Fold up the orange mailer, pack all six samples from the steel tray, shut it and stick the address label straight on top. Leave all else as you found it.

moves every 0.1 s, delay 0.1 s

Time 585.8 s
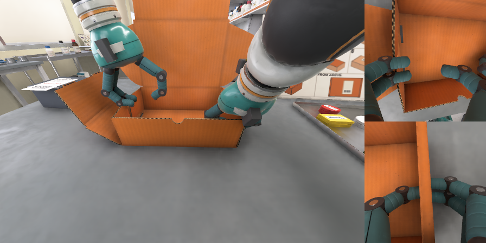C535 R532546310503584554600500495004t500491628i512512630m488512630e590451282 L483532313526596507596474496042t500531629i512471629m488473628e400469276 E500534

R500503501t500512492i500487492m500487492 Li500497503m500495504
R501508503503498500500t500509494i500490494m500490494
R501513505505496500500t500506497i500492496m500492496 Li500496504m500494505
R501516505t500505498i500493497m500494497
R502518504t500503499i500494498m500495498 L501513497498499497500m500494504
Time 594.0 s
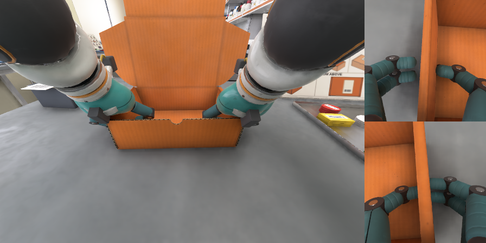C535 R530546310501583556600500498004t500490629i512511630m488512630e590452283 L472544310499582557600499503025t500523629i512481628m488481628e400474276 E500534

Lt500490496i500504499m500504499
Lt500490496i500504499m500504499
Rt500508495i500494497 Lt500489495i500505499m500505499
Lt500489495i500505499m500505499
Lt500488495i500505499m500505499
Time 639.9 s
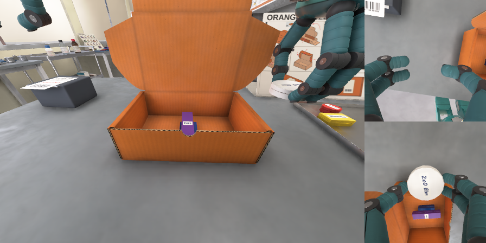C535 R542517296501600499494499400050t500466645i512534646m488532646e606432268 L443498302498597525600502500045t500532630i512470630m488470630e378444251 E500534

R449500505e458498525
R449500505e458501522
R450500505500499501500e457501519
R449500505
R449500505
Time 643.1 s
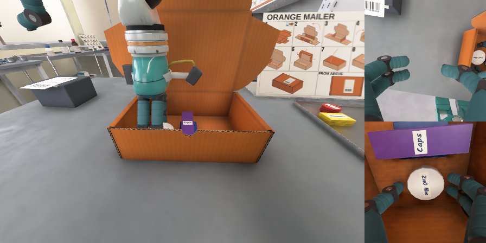C535 R491543300501600499495499400069t500456645i512542646m488543646e556449287 L443498303498597525600502500045t500532630i512470630m488470630e378444251 E500534

R500478500
R500456500
R501448500500499500500
R506453499t500504500i500495500m500496500
R520463498t500505500m500495500
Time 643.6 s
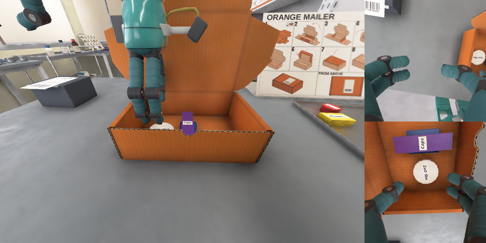C535 R492522300501600499496499400068t500457645i512542646m488542646e560437285 L443498303498597525600502500045t500532630i512470630m488470630e378444251 E500534

R536476496t500505500i500495500m500495500
R546489496500501500500t500502500i500499500m500499500
R549497496t500506500i500495500m500495500
R551500495t500502500i500498500m500498500e545494486
R551500495t500507499i500494500m500494500e544494483
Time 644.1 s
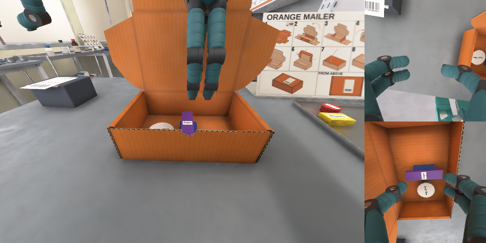C535 R516516298500600500495500400055t500464645i512535646m488536646e584431279 L443498302498597525600502500045t500532630i512470630m488470630e378444251 E500534

R550500496500501500500t500499500i500501500m500500501
R551502495i500501500m500501500
R550499495500501499500
R551500495
R550500496499501499500
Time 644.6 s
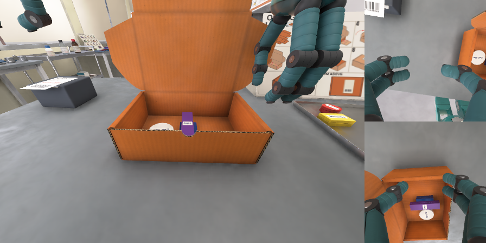C535 R541516295500600500493500400055t500464645i512535646m488536647e604431269 L443498302498597525600502500045t500532630i512470630m488470630e378444251 E500534

R550500496e535502469
R550500497500501499500e532502467
R550499499e530504466
R549499507500501500500e522505472
R547501516499501500500
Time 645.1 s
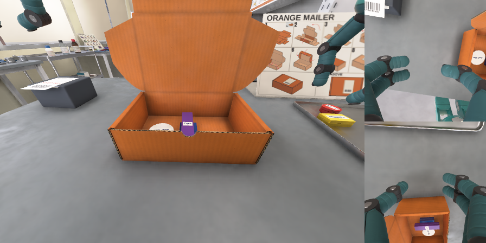C535 R571516295500600499492499400055t500463645i512535646m488536647e625434249 L443498303498597525600502500045t500532630i512470630m488470630e378444251 E500534

R544500524
R542500528500501499500
R541502528
R540507526500501499500
R535520518
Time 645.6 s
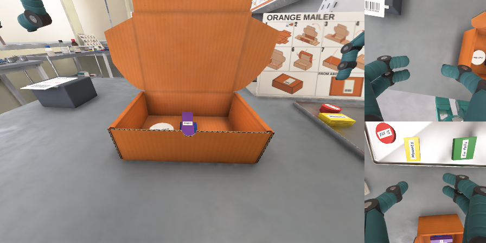C535 R595517309500600499490499400055t500463645i512535646m488536647e629438246 L443498302498597525600502500045t500532630i512470630m488470630e378444251 E500534

R528530509500501500500
R516522503501501500500
R505508501
hold
hold
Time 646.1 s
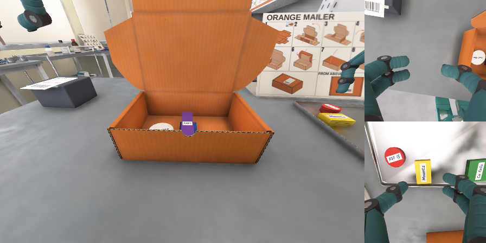C535 R603526311500600499489499401055t500463645i512535646m488536647e630441246 L443498302498597525600502500045t500532630i512470630m488470630e378444251 E500534

R499518502e496502508
R499534504500501500500
R499535504
R500526502
R500518500
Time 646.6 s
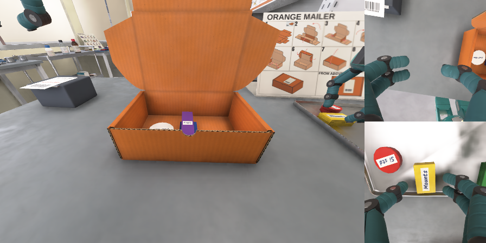C535 R603539312501600499488499401055t500463645i512535646m488536647e628445251 L443498302498597525600502500045t500532630i512470630m488470630e378444251 E500534

R500511499
R500505500
R500502500
hold
Rt500504500i500496500m500496500
Rt500505500i500495500m500495500
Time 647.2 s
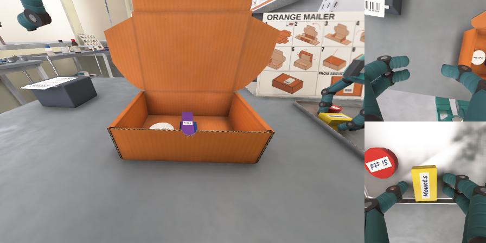C535 R603542312501600499488499401055t500463645i512535646m488536647e627446252 L443498303498597525600502500045t500532630i512470630m488470630e378444251 E500534

Rt500505500m500495500
Rt500505500i500495500m500495500
Rt500505500i500495500m500495500
Rt500505500i500495500m500495500
Rt500505500i500495500m500495500
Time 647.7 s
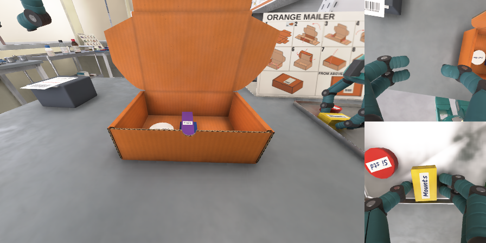C535 R603542312501600499488499401040t500471646i512528646m488529647e627446252 L443498303498597525600502500045t500532630i512470630m488470630e378444251 E500534

Rt500505500i500496500m500495500
Rt500505500i500496500m500495500
Rt500502500i500499500m500498500
Rt500507498i500495499m500495499
Rt500512496i500492498m500491497
Rt500513495i500490497m500490497
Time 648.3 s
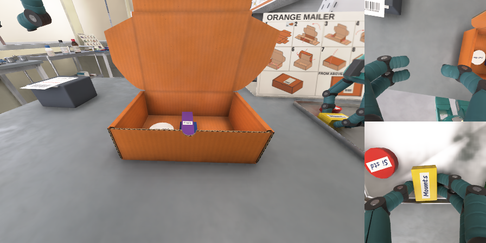C535 R603542312501600499488499401033t500475646i512525647m488525647e627446252 L443498303498597525600502500045t500532630i512470630m488470630e378444251 E500534

Rt500514496i500489497m500489497
Rm500489497
Rt500513496
hold
R500496500
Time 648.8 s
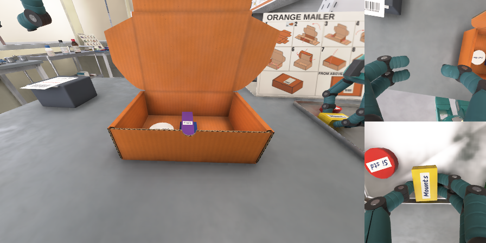C535 R603542312501600499488499401031t500476645i512524646m488524647e627446252 L443498303498597525600502500045t500532630i512470630m488470630e378444251 E500534

R500477500
R499457500
R497448498
R493451496
R480465488e500485491
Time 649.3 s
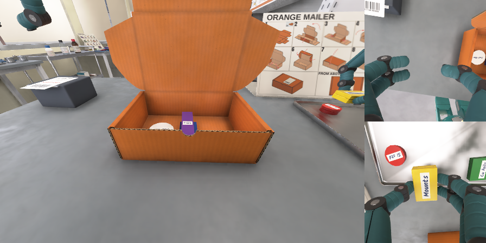C535 R602524312500600500488500401031t500476645i512524646m488524647e629441248 L443498302498597525600502500045t500532630i512470630m488470630e378444251 E500534

R465480480499499500500e498486495
R458491475
R455499474500499500500
R454499476
R452500478500499500500
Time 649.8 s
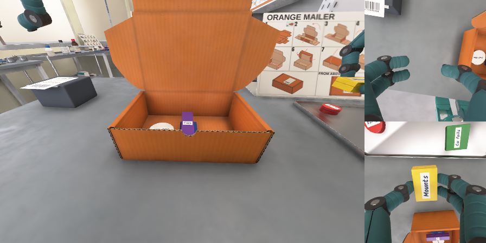C535 R579516299501600500490500401031t500476645i512524646m488524647e627435246 L443498303498597525600502500045t500532630i512470630m488470630e378444251 E500534

R450501485
R448500494499499501500e474492530
R448500500e468492533
R448500504500499501500e464496534
R447501505e461497533
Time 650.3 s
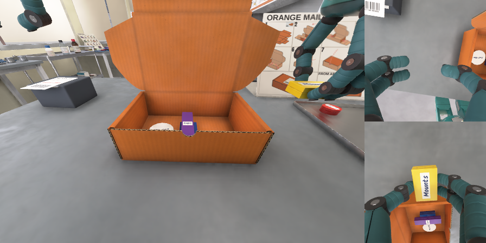C535 R551516296501600499491499400031t500476645i512524646m488524647e612432263 L443498303498597525600502500045t500532630i512470630m488470630e378444251 E500534

R447500505500499501500
R447500505500498500500
R447500505
R447500505500499501500
R448500505
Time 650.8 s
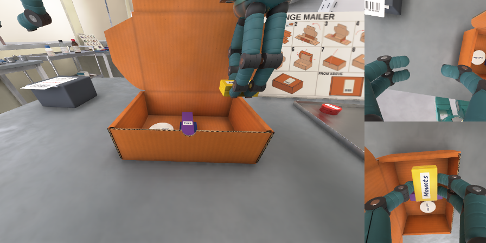C535 R521516298501600499494499400031t500476645i512524646m488524647e588432278 L443498302498597525600502500045t500532630i512470630m488470630e378444251 E500534

R448500505e453502514
R448500505500499500500e452502510
R448500505
R452500504501499501500
R470501502501499501500
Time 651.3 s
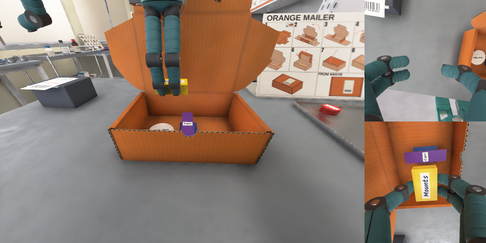C535 R495517301501600499495499400031t500476645i512524646m488524647e566434283 L443498302498597525600502500045t500532630i512470630m488470630e378444251 E500534

hold
hold
R501500500
R500503500
R500518499
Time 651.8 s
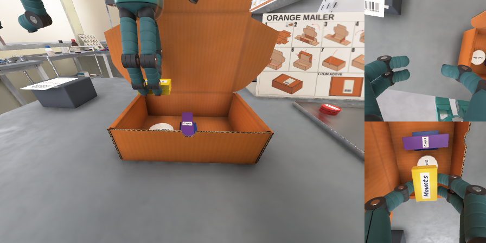C535 R490517301501600499495499400031t500476645i512524646m488524647e559436284 L443498302498597525600502500045t500532630i512470630m488470630e378444251 E500534

R501535498
R502543497
R502541498
R501530498
R500518499t500510497i500492498m500491498
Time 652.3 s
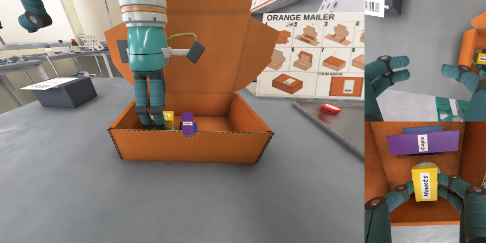C535 R491537300501600499496499400031t500476645i512524646m488524647e557446287 L443498302498597525600502500045t500532630i512470630m488470630e378444251 E500534

R500508500t500503499i500497499m500497499
Rt500499500i500501500m500501500
Rt500498500i500502500m500502500
Rt500497500i500503500m500503500
Rt500496500i500504500m500504500
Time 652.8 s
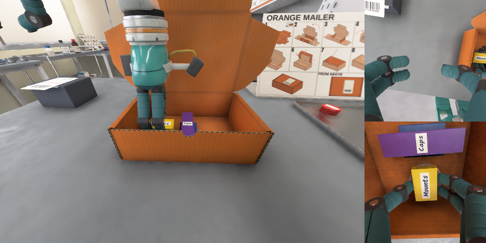C535 R491539300501600499496499400035t500474646i512526647m488526647e557447287 L443498302498597525600502500045t500532630i512470630m488470630e378444251 E500534

Rt500493500i500506500m500505500
Rt500495500m500504500
hold
Ri500501500
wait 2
R500478500
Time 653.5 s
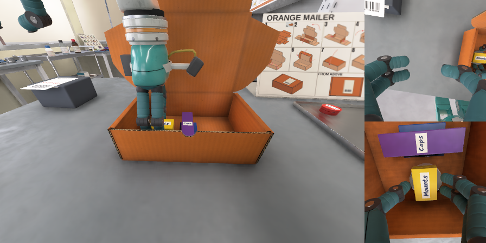C535 R491539300501600499496499400047t500467646i512532647m488532647e557447287 L443498302498597525600502500045t500532630i512470630m488470630e378444251 E500534

R501456500
R507450499
R515457498t500496500i500504500m500504500
R530472498t500488500i500512500m500512500e530478492
R544487496
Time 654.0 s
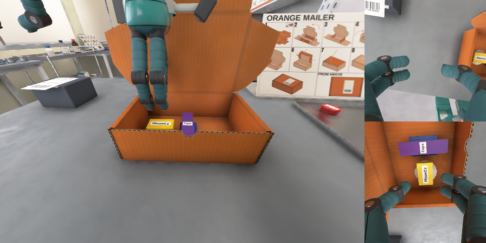C535 R494520300500600500495500400049t500466646i512533647m488532647e563436284 L443498302498597525600502500045t500532630i512470630m488470630e378444251 E500534

R550496495
R551499496
R550500496
R550500495499501499500t500499500
R551500495
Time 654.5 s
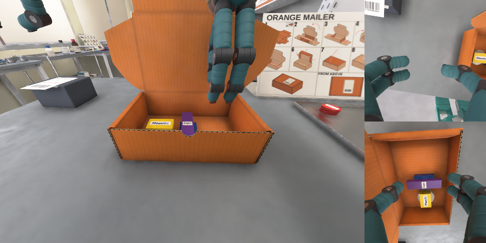C535 R523516297500600500495500400071t500456646i512544647m488543647e593431276 L443498302498597525600502500045t500532630i512470630m488470630e378444251 E500534

R551500495500501500500e542499476
R551500496e541498472
R551500496500501499500
R551500495
R551501494
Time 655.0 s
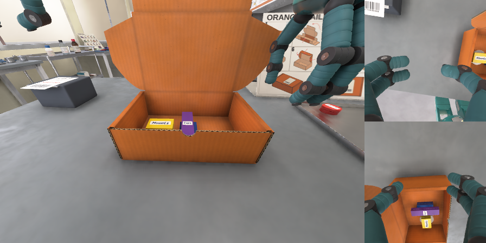C535 R548516295500600500494500400071t500455646i512544647m488543647e612431263 L443498302498597525600502500045t500532630i512470630m488470630e378444251 E500534

R551500493
R550499490500501499500
R547499484
R546500479
R545503476499501500500
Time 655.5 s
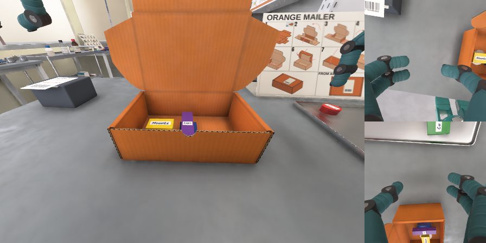C535 R576515289500600500493500400071t500455646i512544647m488543647e630435242 L443498302498597525600502500045t500532630i512470630m488470630e378444251 E500534

R543507477
R537520484
R529531492
R516523497500501499500
R505507499
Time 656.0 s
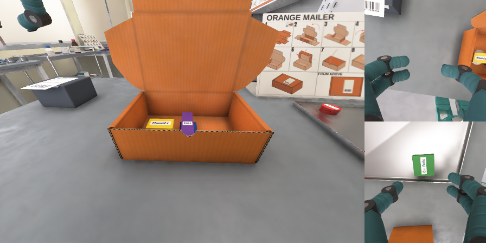C535 R598525279500600499492499400071t500455646i512544647m488543647e638441222 L443498303498597525600502500045t500532630i512470630m488470630e378444251 E500534

hold
R500499500
R500503501
R500519503
R499534505e496502519
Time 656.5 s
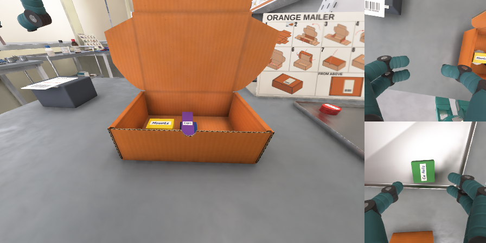C535 R598527279501600499491499400071t500455646i512544647m488543647e638441224 L443498302498597525600502500045t500532630i512470630m488470630e378444251 E500534

R499534503
R500526502
R500518499
R500511499
R500505500
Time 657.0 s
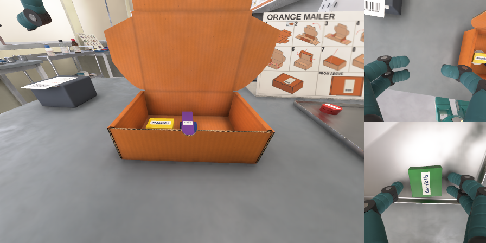C535 R598541280501600499491499400071t500455646i512544647m488543647e637443231 L443498302498597525600502500045t500532630i512470630m488470630e378444251 E500534

hold
hold
Rt500504500i500496500m500496500
Rt500505500i500495500m500495500
Rt500505500i500495500
Rt500505500i500495500m500495500
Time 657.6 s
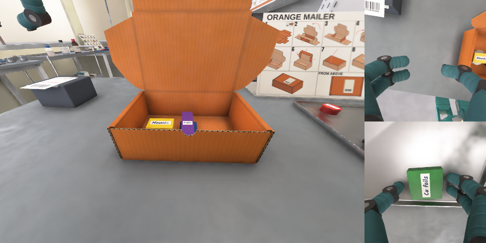C535 R598542280501600499491499400065t500459646i512540647m488541647e637443231 L443498303498597525600502500045t500532630i512470630m488470630e378444251 E500534

Rt500505500i500495500m500495500
Rt500505500i500495500m500495500
Rt500505500i500495500m500495500
Rt500505500i500495500m500495500
Rt500505500i500495500m500495500
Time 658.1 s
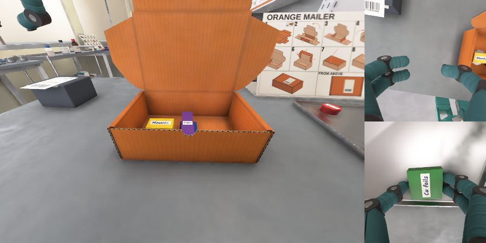C535 R598542280501600499491499400051t500466646i512534647m488535647e637443231 L443498303498597525600502500045t500532630i512470630m488470630e378444251 E500534

Rt500500499i500499500m500495500
Rt500504499i500498499m500498499
R500501500t500509498i500494499m500495499
Rt500515497i500490498m500491498
Ri500489498m500490498
Rt500514497m500489498
